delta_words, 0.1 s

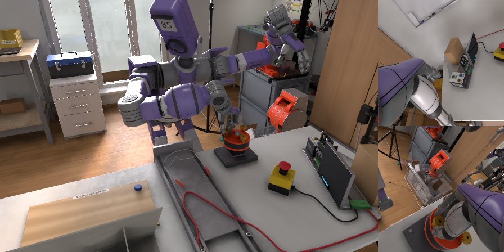R 147 554 929, 0 100 0, 67 0 75, 21, tips 15 28 125, 24 63 126, 6 63 126, -10 40 66. L 427 354 1103, 0 100 0, -69 0 72, 96, tips 15 12 123, 21 -106 124, 4 -106 125, -13 -107 122. Base. Camera 688, -1 50 87, 100 1 0

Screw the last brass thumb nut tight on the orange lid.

R left 1 away 1 cw 27 close 16t502511497i499496499m500497498r500501498 L right 0 B500500500
